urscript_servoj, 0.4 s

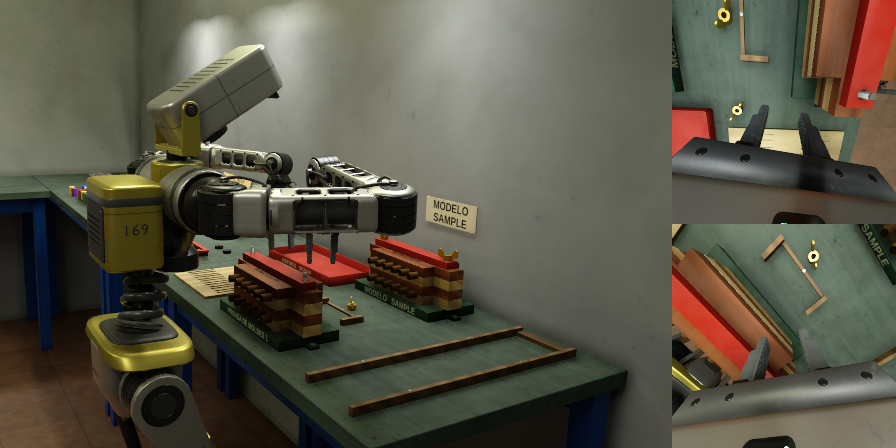R joints 92 33 -82 121 -89 86 26, 357 -46 1027, 9 18 -98, 89 -46 0, 42. L joints 100 59 -97 118 -77 80 -42, 378 191 1005, -4 -20 -98, -99 16 1, 42. Torso joints 433. Base. Camera -404 -1316 1400, 52 83 -19, 85 -53 3
servoj([1.5971, 0.5771, -1.4366, 2.1111, -1.5596, 1.5040, 0.4469]) # right
rq_move(158) # right
servoj([1.7417, 1.0283, -1.6958, 2.0567, -1.3456, 1.4010, -0.7255]) # left
rq_move(158) # left
set_torso([0.433])
set_base([0.000, 0.000, 0.0000])

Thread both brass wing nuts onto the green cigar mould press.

servoj([1.5265, 0.2582, -1.5621, 1.5663, -1.6468, 1.5110, 0.5537]) # right
servoj([1.6436, 0.8124, -1.8061, 1.6763, -1.5099, 1.3736, -1.0314]) # left
set_torso([0.430])
